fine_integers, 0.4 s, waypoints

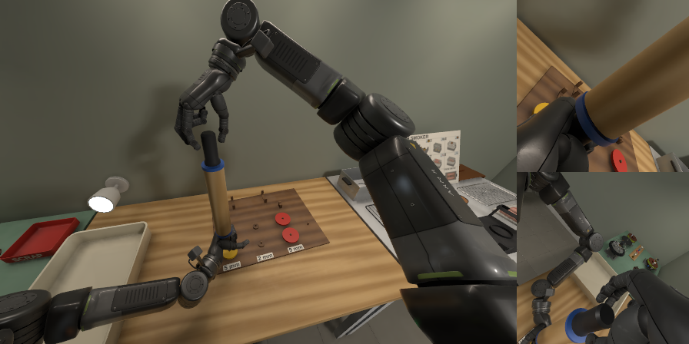R 446 -6 478, -4 1 -100, -28 96 2, 43, tips 15 18 124, 23 76 125, 6 76 125, -10 40 66, -22 39 60. L 449 -65 123, 26 -96 -8, -95 -27 14, 5, tips -12 -15 119, 20 -36 71, 6 -35 70, -9 -31 66, -20 -30 63. Base. Head -15 36. Camera 80 -23 648, 78 -21 -59, -26 -97 0
44608,-628,47814,4417,-30714,-168,4263,1508,1805,12417,2335,7562,12541,590,7574,12492,-1017,4017,6626,-2171,3903,5962,44909,-6491,12270,15193,-9982,12585,543,-1220,-1512,11858,2014,-3596,7084,605,-3514,7029,-908,-3125,6579,-1965,-3048,6295,0,0,0,-2604,6282

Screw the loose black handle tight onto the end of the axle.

44711,-589,47800,-1792,-30916,-76,1885,1512,3083,12419,2335,6237,12544,589,6329,12494,-1020,4019,6566,-2124,3950,5930,44966,-6423,12314,15294,-10056,12525,665,-1207,-1548,11864,2029,-3667,6793,622,-3695,6701,-931,-3328,6161,-1851,-3277,5955,-2,-14,1,-2600,6282
